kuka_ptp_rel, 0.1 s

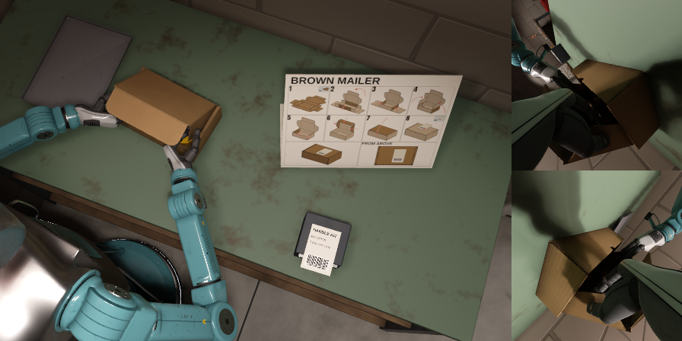R joints 17 35 -39 115 13 -24 -69, 521 -112 929, 98 -1 -19, -2 99 -16, 0, tips 13 39 123, 18 53 123, 4 52 123. L joints 13 29 -32 115 28 -28 -90, 520 105 929, 98 -2 -20, 5 98 17, 11, tips 15 -32 124, 22 -58 124, 4 -58 123. Torso joints 329. Base. Camera 178 -479 2173, 25 13 -96, 48 -87 0

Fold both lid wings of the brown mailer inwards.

R: PTP_REL {A1 0.06, A2 0.00, A3 -0.01, A4 0.00, A5 0.04, A6 -0.04, A7 0.01}
L: PTP_REL {A1 -1.74, A2 -0.44, A3 1.53, A4 3.23, A5 -0.60, A6 -4.79, A7 0.82}
L: GRIP(18.4)
L: SET_thumb({thumb_x 0.3, thumb_y 2.6, thumb_z 0.6})
L: SET_index({index_x -0.5, index_y -2.5, index_z 0.4})
L: SET_middle({middle_x 0.0, middle_y -2.4, middle_z 0.8})
